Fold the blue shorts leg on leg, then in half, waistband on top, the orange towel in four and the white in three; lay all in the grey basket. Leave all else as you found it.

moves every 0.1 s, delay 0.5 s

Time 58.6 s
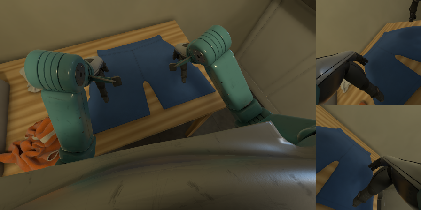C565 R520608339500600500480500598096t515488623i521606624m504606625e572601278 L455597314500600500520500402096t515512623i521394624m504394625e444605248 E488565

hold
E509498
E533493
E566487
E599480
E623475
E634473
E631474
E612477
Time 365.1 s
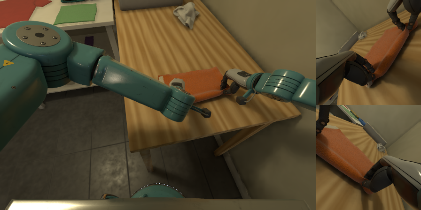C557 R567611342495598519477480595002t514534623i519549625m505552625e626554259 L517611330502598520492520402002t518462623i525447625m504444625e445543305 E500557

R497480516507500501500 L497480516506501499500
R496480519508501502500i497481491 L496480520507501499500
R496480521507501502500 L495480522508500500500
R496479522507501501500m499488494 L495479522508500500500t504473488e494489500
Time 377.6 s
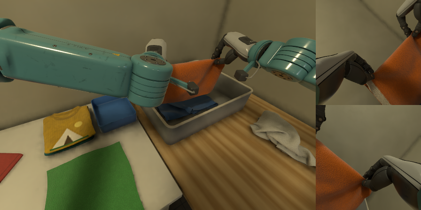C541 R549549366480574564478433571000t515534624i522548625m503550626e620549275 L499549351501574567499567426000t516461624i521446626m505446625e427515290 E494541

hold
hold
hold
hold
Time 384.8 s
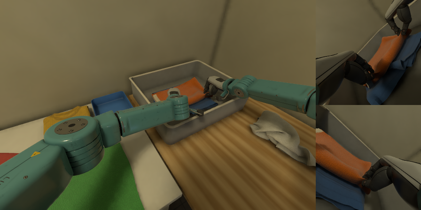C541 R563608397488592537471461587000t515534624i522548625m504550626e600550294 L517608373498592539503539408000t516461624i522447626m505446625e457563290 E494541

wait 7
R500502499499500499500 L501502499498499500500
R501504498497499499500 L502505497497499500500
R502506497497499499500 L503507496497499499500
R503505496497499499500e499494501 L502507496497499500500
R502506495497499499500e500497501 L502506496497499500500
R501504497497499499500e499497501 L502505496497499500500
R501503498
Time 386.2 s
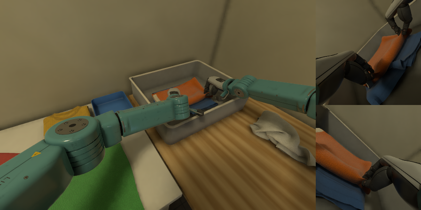C541 R563608397488592536471462588000t515534624i522548625m504550626e600550294 L517608372498593538504538407000t516461624i522447626m505446625e458563290 E494541

L500501499499500500500
L500500500
hold
hold
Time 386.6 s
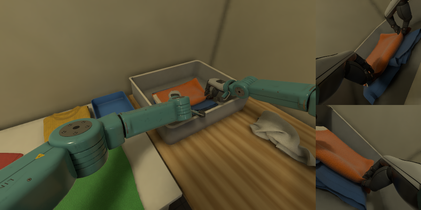C541 R564611395489594532469466589000t515534624i522548625m504550626e599548295 L518611371498594534505534406000t516461624i522447626m505446625e460563290 E494541

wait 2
Rt503526489i497484492m500492495 Lt502477490i497517492m500506496
Rt501511496i499500498m500504498 Lt501493496i498503497m500496499
Rt500494500i500517501m500517500 Lt499512500i499487500m500485500
Rt500486500i500522500m501521500 Lt499519501i497481501
Rt501483501i499521500m501519500 Lt500521502i498480500m500484501
Rt500489501m500509500 Lt500512501i498489500m500492501
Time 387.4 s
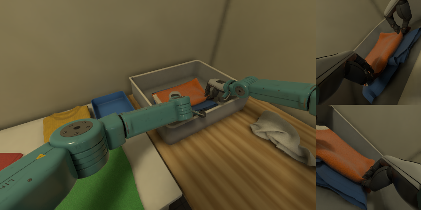C541 R564611394489594531468467589000t515534624i522548625m504550626e599547295 L518611370498595532505532406000t516461624i522447626m505446625e460563289 E494541

Rt500496500i499505500 Lt500504500
hold
Rt500501500i500499500m500499500 Lt500499500i500501500
hold
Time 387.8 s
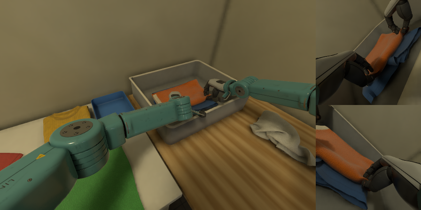C541 R564611394489595531468467589016t515531624i522561625m504564625e599547295 L518612370498595532505532406017t515468623i523438625m505435624e460563289 E494541

hold
hold
hold
hold
R500498500 L500498500
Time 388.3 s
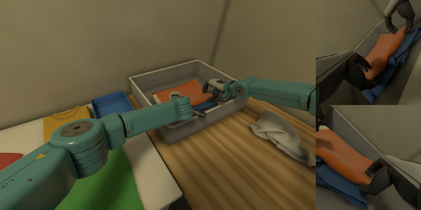C541 R564611394489595531468467589037t515521624i521573625m504572625e599547295 L518612370498595532505532406037t515479624i521428625m504427625e460563289 E494541

R500495500500501500500 L500494499
R501490500 L500489499500501500500
R501486499500501500500 L501485499e495490504
R501482498500501500500 L501482499500501500500
R501481498 L501481498
R501479497500501500500 L501479497500501500500
R503478496500503500500 L502477497500502500500
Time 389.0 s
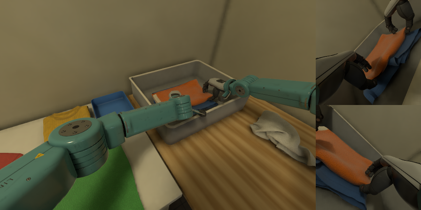C541 R564610394489595531469467589036t515521624i521572625m504572625e600547295 L518610370498595532505532406036t515479624i521428625m504427625e460563290 E494541

R505475495500504500500 L503474495500502500500
R506472494500503500500 L503472493500502500500
R508471493500503500500 L504470493500503500500
R508471493500504500500e510484490 L504471493e495481503
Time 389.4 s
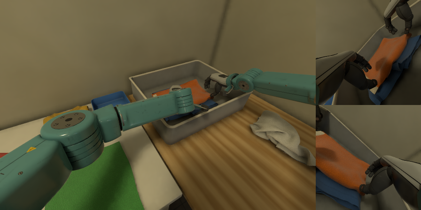C541 R564602394490595531470467590036t515521624i521572625m504572625e602543294 L518602369499595532504532405036t515479624i521428625m504427625e458559291 E494541

R507474493500504500500 L504474493500502500500e496477504
R506478494500503500500 L503479494500502500500e496480503
R504487496499502500500 L502487496499502500500e497488501
R502493499 L501493498
